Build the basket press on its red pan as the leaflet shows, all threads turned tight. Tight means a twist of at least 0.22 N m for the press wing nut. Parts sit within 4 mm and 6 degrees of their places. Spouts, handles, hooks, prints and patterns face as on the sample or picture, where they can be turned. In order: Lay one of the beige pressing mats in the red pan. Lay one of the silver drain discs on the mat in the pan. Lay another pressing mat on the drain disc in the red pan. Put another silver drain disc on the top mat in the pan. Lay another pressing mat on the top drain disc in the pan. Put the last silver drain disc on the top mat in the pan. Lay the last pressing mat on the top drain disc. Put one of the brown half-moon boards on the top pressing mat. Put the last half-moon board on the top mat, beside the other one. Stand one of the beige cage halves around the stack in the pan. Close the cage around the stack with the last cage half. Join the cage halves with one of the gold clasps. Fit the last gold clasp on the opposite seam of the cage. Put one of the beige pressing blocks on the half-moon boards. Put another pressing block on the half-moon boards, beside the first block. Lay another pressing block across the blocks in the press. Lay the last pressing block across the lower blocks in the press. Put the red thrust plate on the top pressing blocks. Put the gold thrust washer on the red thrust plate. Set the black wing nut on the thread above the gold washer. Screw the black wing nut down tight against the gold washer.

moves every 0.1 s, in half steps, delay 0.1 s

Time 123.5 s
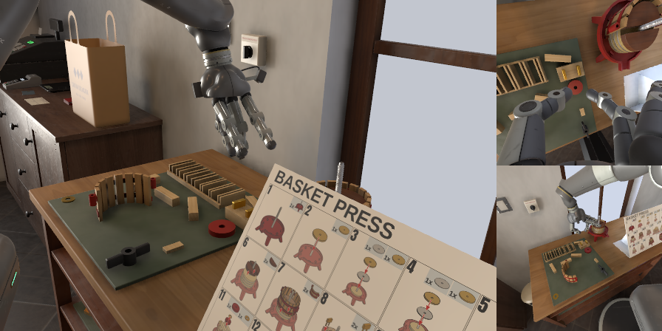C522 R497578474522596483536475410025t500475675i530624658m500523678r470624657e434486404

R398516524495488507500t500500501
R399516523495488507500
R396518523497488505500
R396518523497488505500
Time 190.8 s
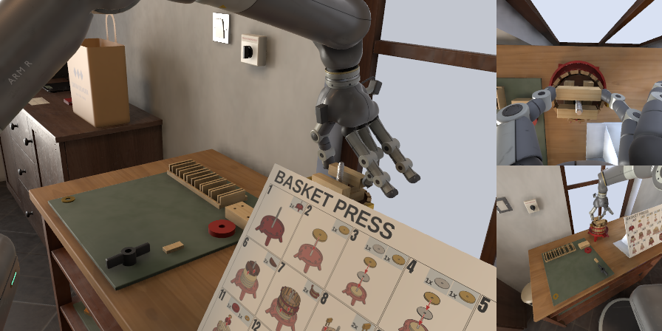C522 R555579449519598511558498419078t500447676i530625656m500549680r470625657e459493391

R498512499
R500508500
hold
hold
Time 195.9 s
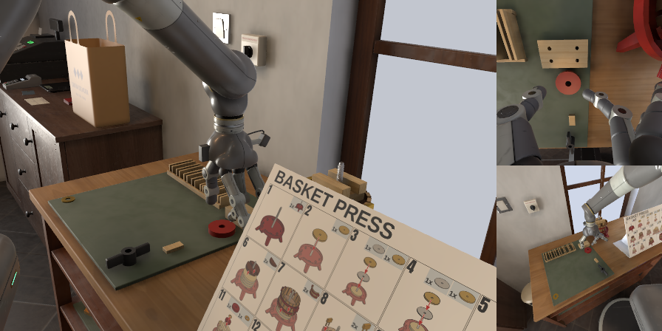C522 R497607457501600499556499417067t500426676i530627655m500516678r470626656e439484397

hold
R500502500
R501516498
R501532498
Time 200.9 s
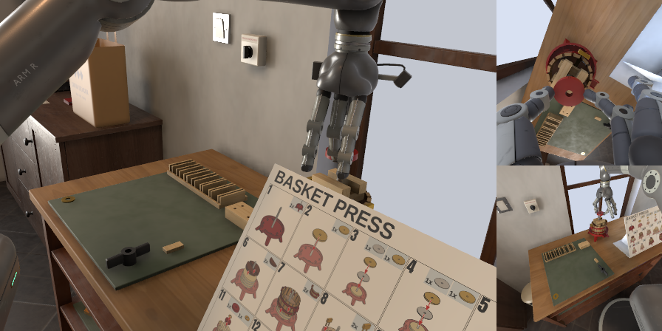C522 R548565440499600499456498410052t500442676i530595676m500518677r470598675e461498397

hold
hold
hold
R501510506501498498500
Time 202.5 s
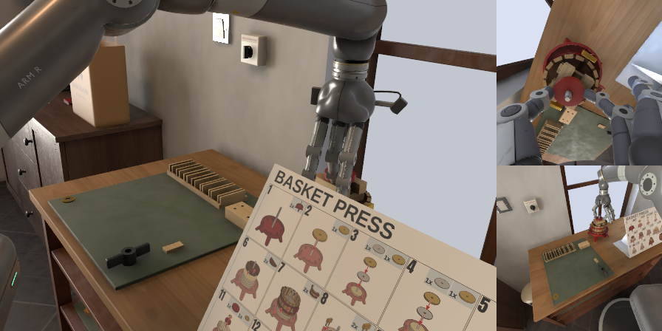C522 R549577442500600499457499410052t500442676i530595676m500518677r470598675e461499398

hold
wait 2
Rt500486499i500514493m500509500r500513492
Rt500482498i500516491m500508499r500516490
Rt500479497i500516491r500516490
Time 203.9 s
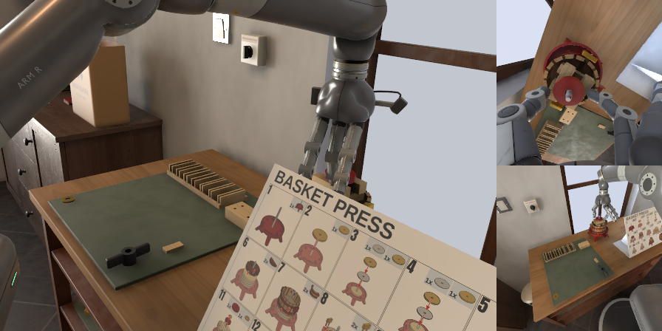C522 R549576442500600499457499410067t500434676i530626655m500525678r470626655e461499398

Rt500501500
R500498500
R500488500
R500476500
R499474497
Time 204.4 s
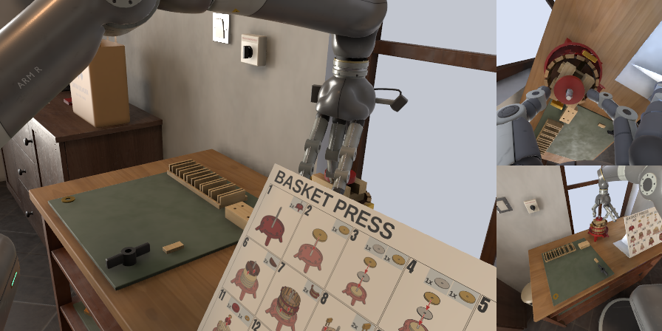C522 R549575442500600499457499410066t500435676i530626655m500524678r470626655e461499398

R499480497
R500488500
hold
hold
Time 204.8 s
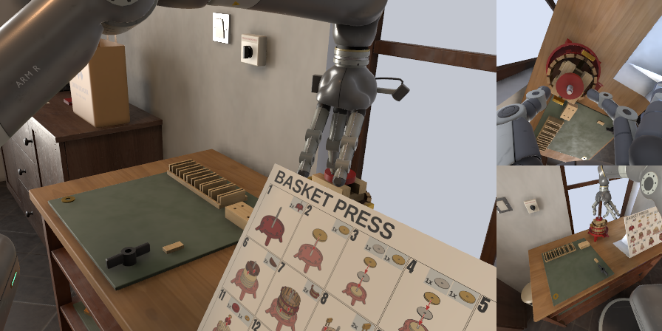C522 R549571442500600499457499410066t500435676i530626655m500524678r470626655e461499398

Rm500501500
Rt500496501m500510503
Rt500489503i500499501m500529506r500500501
Rt500478501m500551503r500499501
Rt500476499m500551498
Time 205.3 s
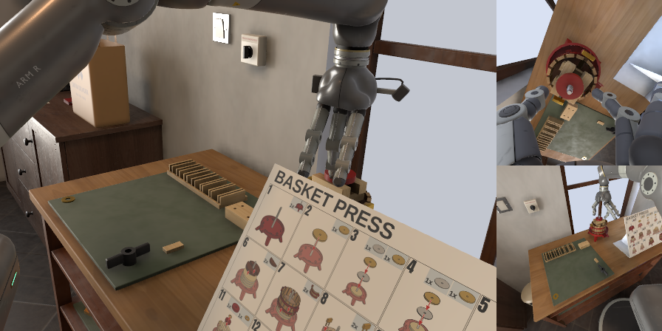C522 R549571442500600499457499410090t500428678i530626656m500541683r470626655e461499398

Rt500486499i500499501m500536495
Rm500521495
Rt500497499
hold
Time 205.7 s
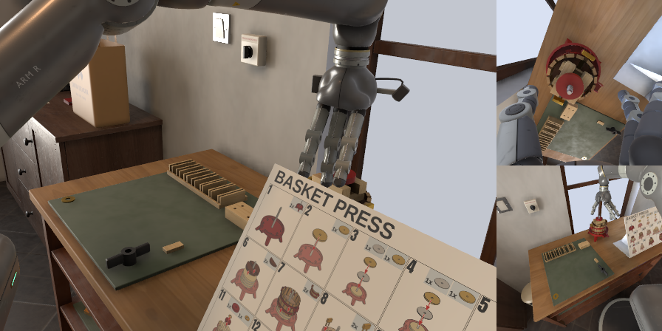C522 R549571442500600499457499410152t500411677i530625657m500587679r470625656e461499398

R497498501500498500500t500501499m500497499
R484494506500494500500t500510499m500489499
R465492512500490500500t500511499
R438498520500482500500t500511499m500489499
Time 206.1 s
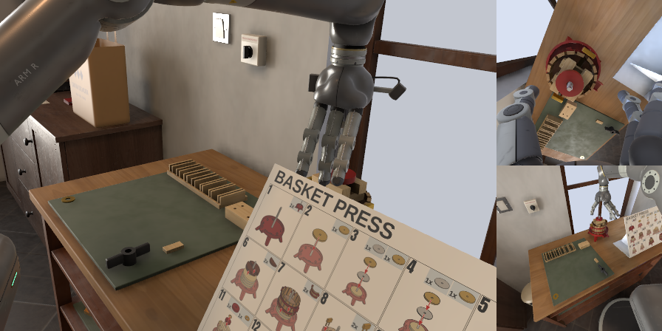C522 R547570442500600499460499408143t500415676i530625657m500582679r470625656e460498398

R417508528500476500500t500508500m500489500
R407516533500474500500t500507500m500488500
R404520533500472500500t500506500m500487500
R405520532498472499500t500506500m500488500
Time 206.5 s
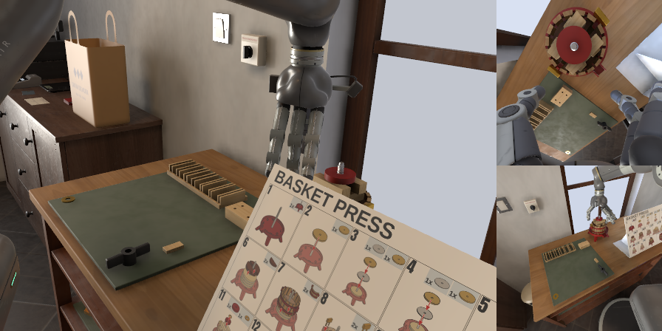C522 R528573449500600500477500403120t500425676i530625657m500568678r470625656e448488397

R405522532500474500500t500507500m500488500
R408524531499474502500t500508499m500488500e463476487
R408524531499472502500t500509499m500488500
R407524533500472500500t500509500m500488496
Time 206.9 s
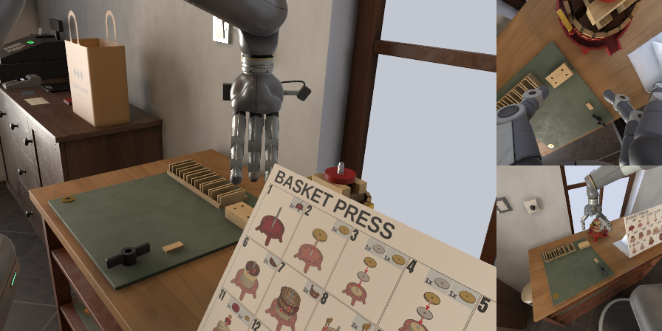C522 R507578456501600499499499400098t500433676i530625657m500554678r470625656e437481394

R404526533500474500500t500509500m500488490
R405526532499474502500t500509500m500487484
R408526531499472502500t500510500m500488486
R408526531502472501500t500510500m500496493
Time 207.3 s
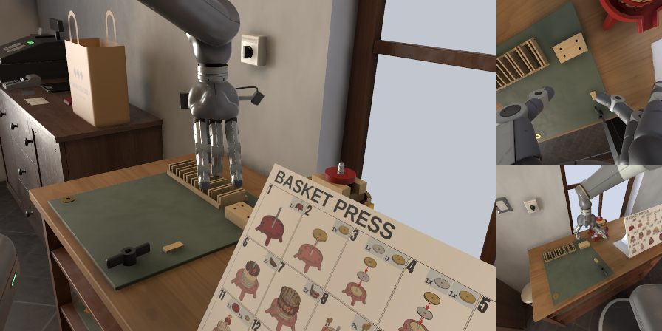C522 R486584463501600499520499402071t500442676i530625657m500537666r470625656e429477393

R408528531502474501500t500512494m500497497
R408528531500474500500t500512490m500497499
R407528533499474502500t500512485m500497499
R408528531499474502500t500512486
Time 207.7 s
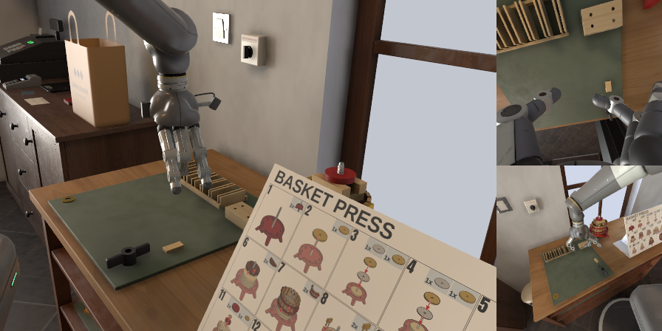C522 R465590471501600500540499408052t500457670i530625657m500532661r470625656e423476393

R408528531500472500500t500509496i500498501m500492497r500498502
R405528532502472501500t500497503i500499500m500499500r500500501
R408528531502474501500t500498499i500500499m500501500
R408530531500474500500t500499496i500502499
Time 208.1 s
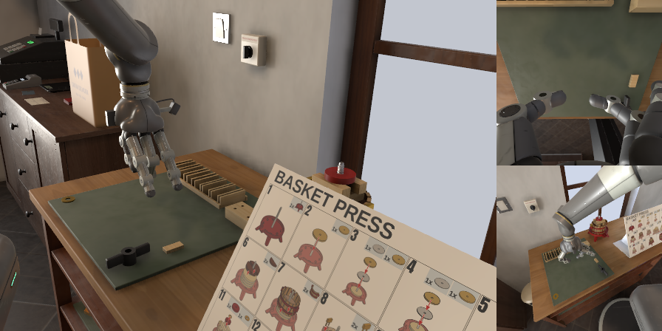C522 R444597478501600500559500419040t500464663i530623658m500528659r470624657e418476397

R408530531500472500500t500503495
R408528531502472501500t500503498
R408528531502474501500t500504500i500497502m500491497r500497502
R408530531500474500500t500501500i500499500m500500501r500500499
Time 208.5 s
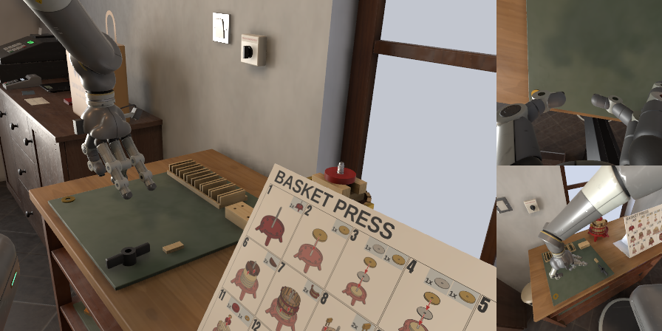C522 R424603485501600500575499433041t500466658i530624657m500531660r470625657e414479403

R408530531500474500500t500501500i500502498m500501501r500501499
R412528529502474501500i500503497
R421526526501476503500i500503497
R442518521502484501500i500505496m500501500
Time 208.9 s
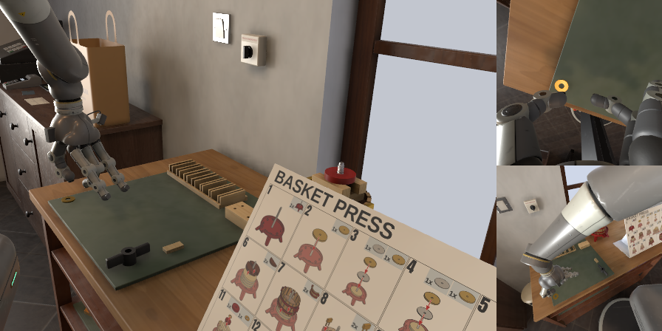C522 R403610492501600500587499450039t500467658i530621661m500530660r470625656e408484410

R462512513502490501500i500505496
R482504505
R496502499500498500500
R500500500
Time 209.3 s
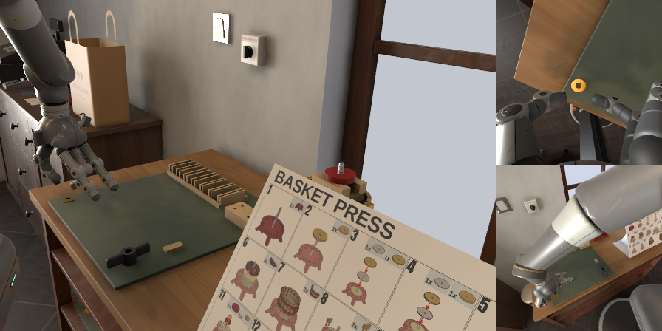C522 R396612494500600500590500456040t500467658i530624658m500530660r470625656e406486414

hold
R500502500
R502514501
R503528502502502501500
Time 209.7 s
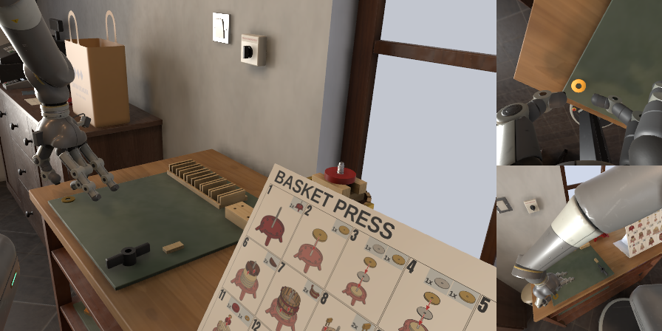C522 R396613494500600500590500456040t500467658i530625657m500530660r470625656e406487414

R502536504
R502538501
R500530500500500500500
R498520499
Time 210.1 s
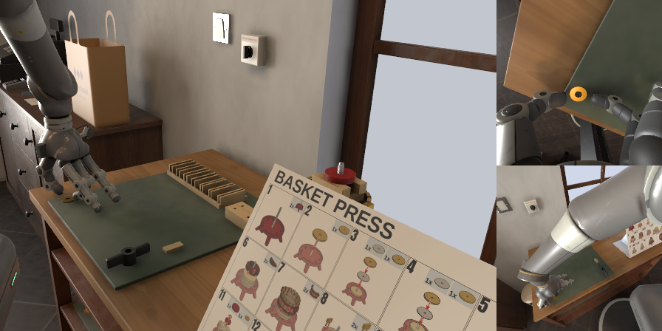C522 R397621495500600500590500455040t500467658i530625657m500530660r470625656e406490418

R500508500
hold
R500502500
hold
Rt500505500m500496501
Rt500513500m500489500
Rm500488500
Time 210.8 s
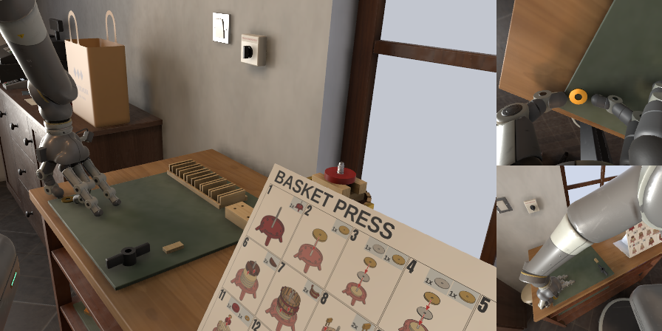C522 R397623495500600500589500455039t500468658i530625657m500530660r470625656e406491419

Rt500510500m500488500
R501502498t500497500m500499500
Rt500497498i500499501m500496498r500498502
Rt500499497i500495504m500494496r500493506
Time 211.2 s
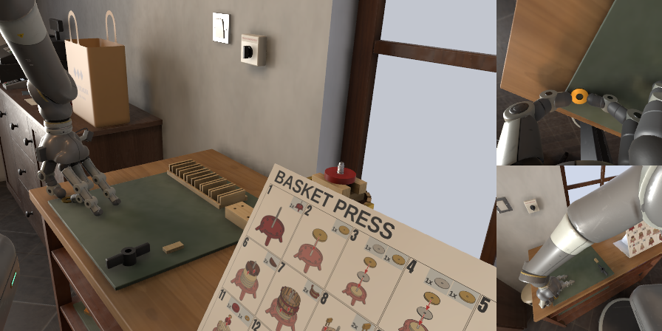C522 R396622495500600501590500455024t500476659i530625657m500523661r470625656e406491419

Ri500493506m500497498
Rt500503499i500493506m500496499r500493506
Ri500492506m500495499r500492506
Rt500504499i500492506m500494499
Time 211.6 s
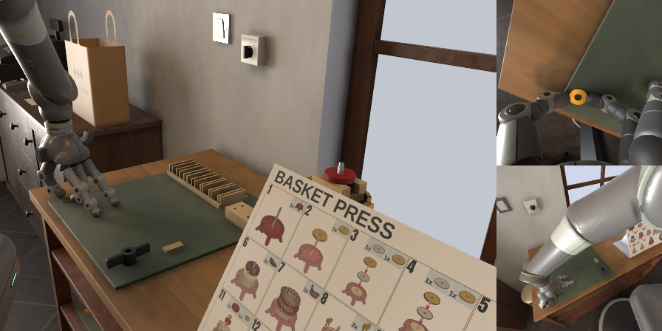C522 R397623495500600500590500455024t500473657i530621661m500521659r470621660e406491419

Rt500505499i500492506m500493498r500492506
Rt500506498i500492506m500492497r500492506
R500500500
R507484497i500492506r500492506
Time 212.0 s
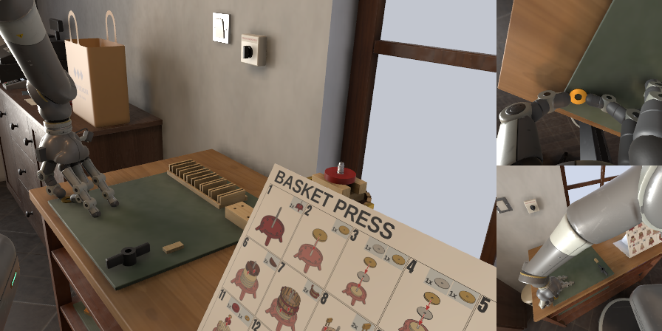C522 R397622495501600500589499455024t500474658i530617664m500521660r470617663e405491419

R518466495502500501500i500492505r500492505
R543454486i500492505m500491496r500492505
R568448479i500494504r500492505
R581450474i500493504r500492505
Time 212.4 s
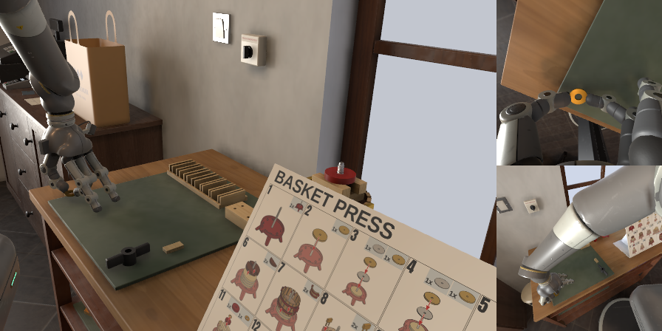C522 R401616493502600500589499455024t500474658i530607670m500521660r470608670e407487415

R585454471
R587456473i500498501
R588456471i500498501
R590458472
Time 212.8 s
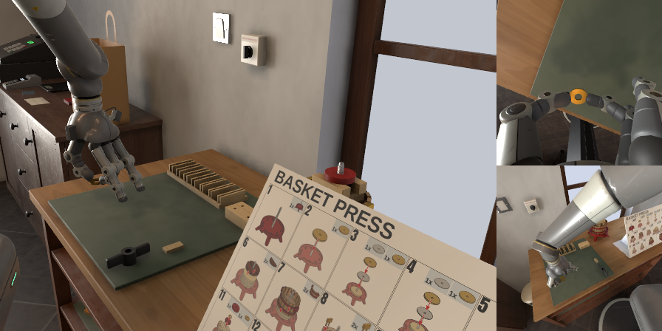C522 R420605487501600501590500455024t500474658i530601674m500521660r470600674e414481405

R590460472
R590462472
R588462471i500498501
R591462470
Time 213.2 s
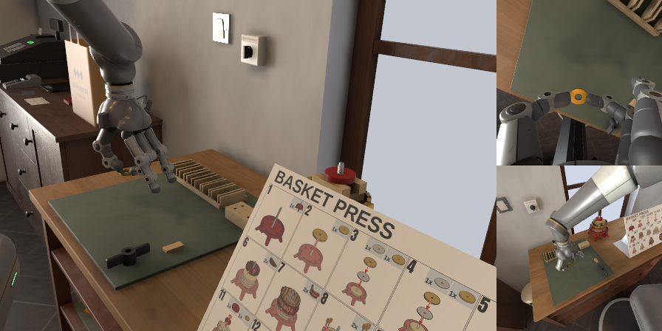C522 R440596481501600501589500455024t500474658i530600674m500521660r470600675e419477398

R593462471
R591464470
R590466472
R591466470499500502500
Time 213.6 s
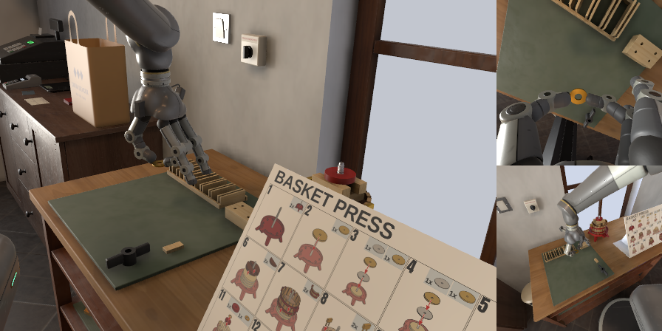C522 R461588474501600501590500455024t500474658i530599675m500521660r470600675e424476393

R591466470
R591468470
R591468470
R594468470
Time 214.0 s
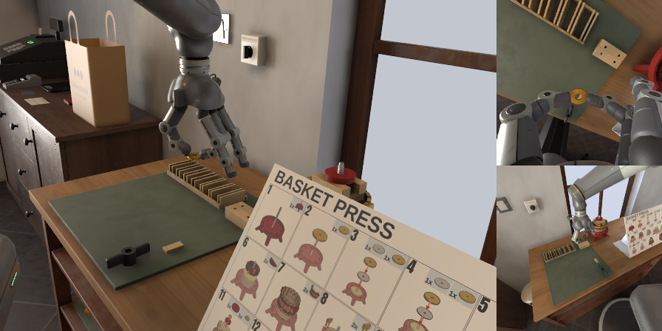C522 R481580468500600500590500456024t500474658i530598675m500521660r470600675e430476390

R594470470
R593472472
R593472471
R594474470
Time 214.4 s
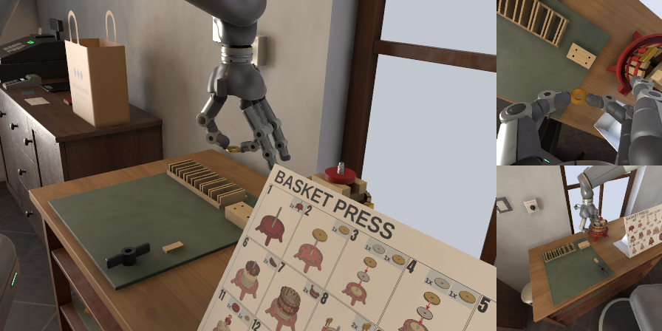C522 R502573461500600500590500456024t500474658i530598675m500521660r470600675e438479390

R595474468
R595476468
R595480468
R596484469
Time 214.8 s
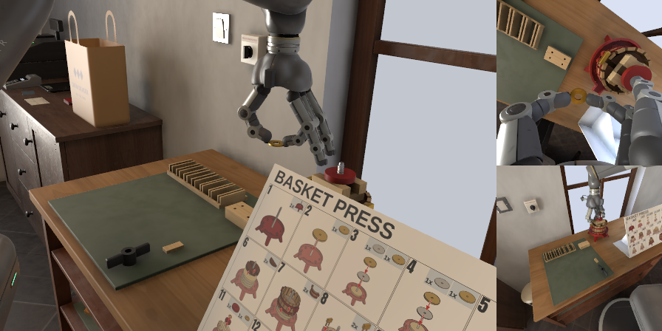C522 R523567454500600500590500456024t500474658i530598675m500521660r470600675e448485391

R595490471500498500500
R590500472
R579512474
R553520483
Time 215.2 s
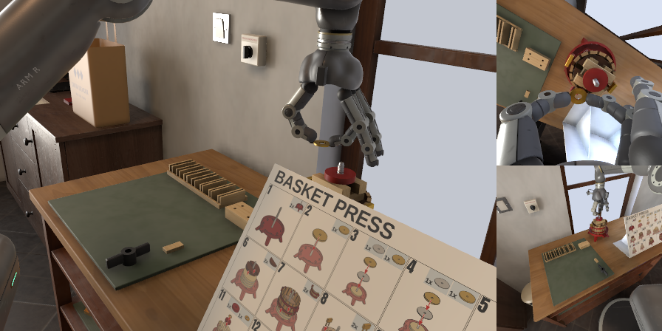C522 R544565448499600500590501456024t500474658i530598675m500521660r470600675e462497393

R526524491
R509516497
hold
R499500502
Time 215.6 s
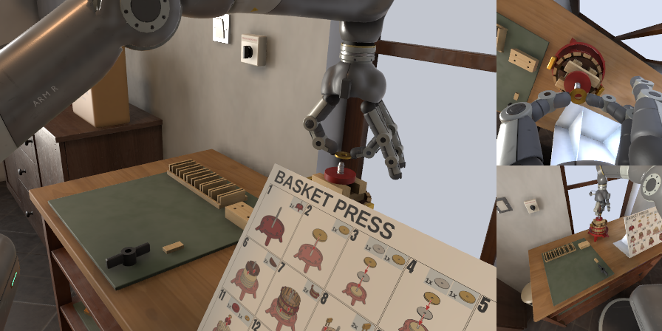C522 R552570445499600500590501456024t500474658i530598675m500521660r470600675e468503394

hold
hold
hold
R499510502498500496500
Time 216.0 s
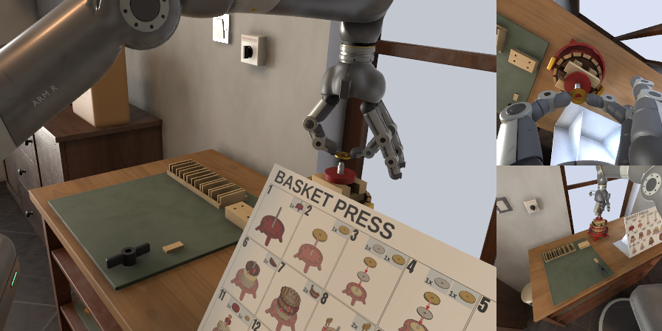C522 R552570445500600500590500456024t500474658i530598675m500521660r470600675e468503394

R497518505497500493500
R497520505499500494500
R500518500
R499518497
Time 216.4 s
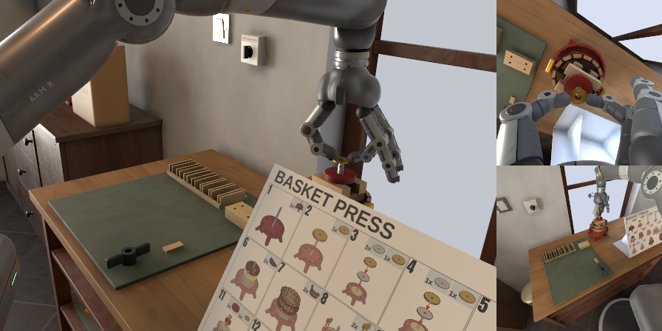C522 R551573446503600499590497456024t500474658i530598675m500521660r470600675e466501394

R500516500
R500514500
R500514500
hold
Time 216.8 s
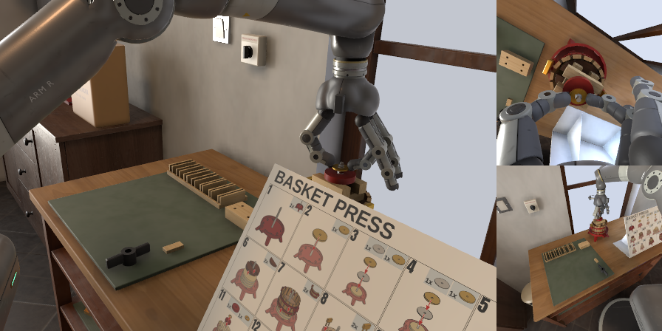C522 R551577446503600499590497456024t500474658i530598675m500521660r470600675e466501394

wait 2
R501500498
hold
R501500498
R501500498
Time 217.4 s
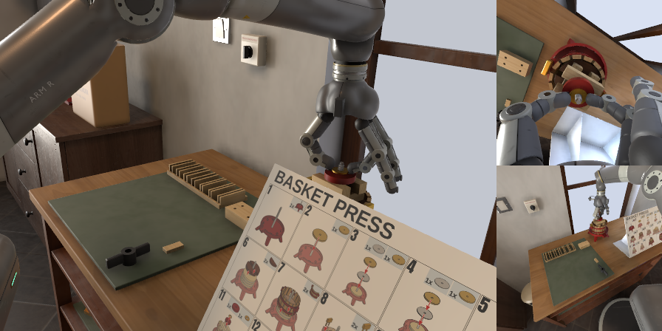C522 R552578446503600499590497456024t500474658i530598675m500521660r470600675e466501394

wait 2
Rt500504499m500493497
R500502500t500501500m500497499
Rt500499500m500501500
R500498500t500498500m500503500
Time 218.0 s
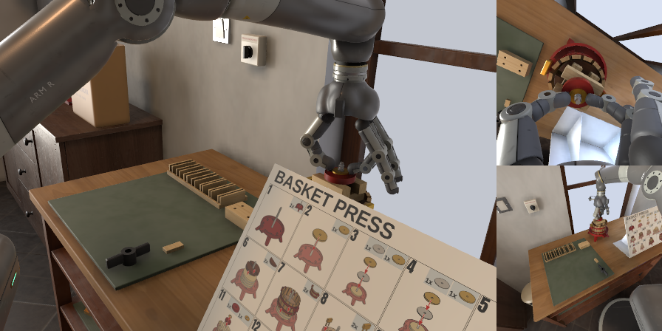C522 R552578446503600499590497456024t500474658i530598675m500521660r470600675e466501394

R498478499t500496499m500504500
R494458498500498500500t500492500i500509495m500510500r500508495
R473444496499490502500t500488505i500515491m500517507r500514491
R447442493496482502500t500484514i500520487m500521517r500519487
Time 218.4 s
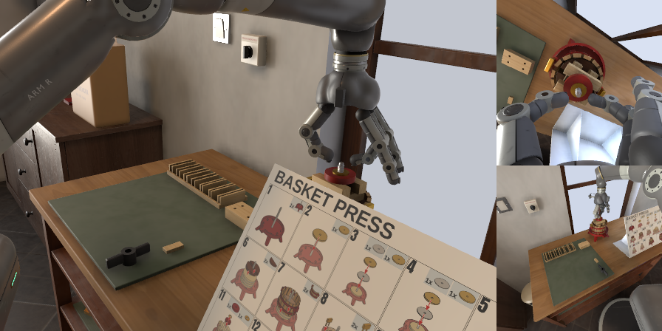C522 R551572445503600499591497458035t500469658i530602673m500527661r470603673e465500394

R420460489496474502500t500473517i500517488m500526516
R400484487496468502500t500472513m500521509r500512491e434428462
R395502486493466503500t500480506i500507494m500517503r500507494
R397510484493464503500
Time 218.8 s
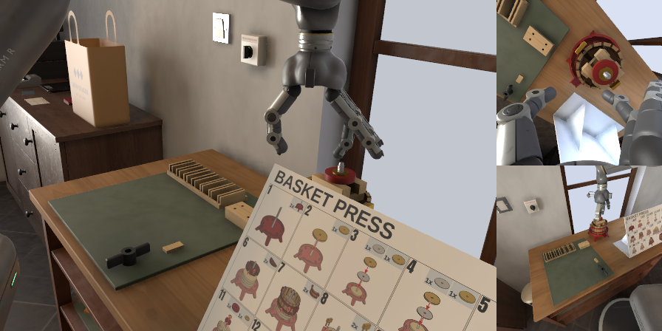C522 R532565443503600497598497478090t500442675i530621661m500555677r470621660e453487388

R398516486495464504500m500506501
R398520486495466504500t500499499r500502499
R400526487493466503500i500501499
R400528487493466503500t500499500
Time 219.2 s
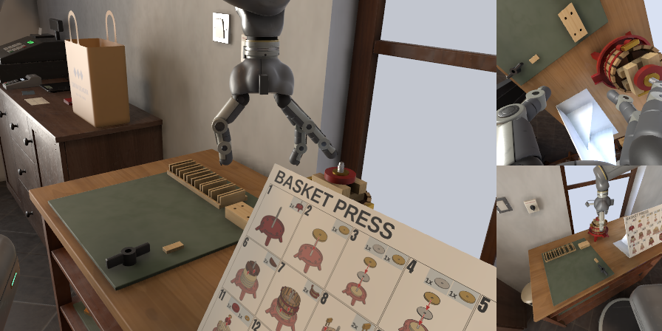C522 R509569439503600494600497506105t500435676i530624658m500563678r470625657e438476380

R400530487494468501500
R401534485494468501500
R403538486494468501500
R404540487494468501500
